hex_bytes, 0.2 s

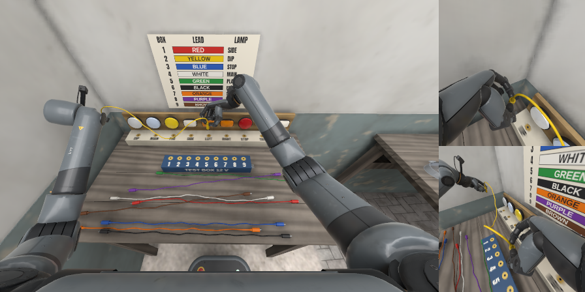R -51 415 483, -40 74 -54, -71 12 69, 0, tips 14 35 107, 25 57 110, 6 45 63, -14 43 57. L -511 411 528, 27 74 62, 95 -12 -28, 0, tips 13 -35 107, 25 -57 110, 6 -45 63, -14 -43 56. Base. Head 0 49. Camera 630, 0 75 66, 100 0 0

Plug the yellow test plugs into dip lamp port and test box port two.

8B5A139B475E8178AAFFF8008008008008008008008008008008008007A78739378288067B6FFF7F387284180D7998428007F37E77FE7EB7ED800800800800800
